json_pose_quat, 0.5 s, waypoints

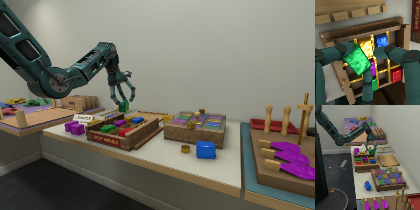R 452 310 135, 32 -16 -94, 3 -98 18, 46, tips 0 -36 152, 18 10 148, -32 18 152. Base. Camera 356 -403 261, 33 92 -21, 94 -34 -4
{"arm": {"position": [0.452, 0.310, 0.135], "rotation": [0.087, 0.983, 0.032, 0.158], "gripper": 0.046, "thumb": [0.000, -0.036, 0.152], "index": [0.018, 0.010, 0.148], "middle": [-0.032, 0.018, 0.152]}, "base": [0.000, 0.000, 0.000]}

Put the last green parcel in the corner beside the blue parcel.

{"arm": {"position": [0.527, 0.199, 0.119], "rotation": [0.133, 0.964, -0.160, 0.164], "gripper": 0.031, "thumb": [0.000, -0.025, 0.149], "middle": [-0.017, 0.010, 0.147]}}
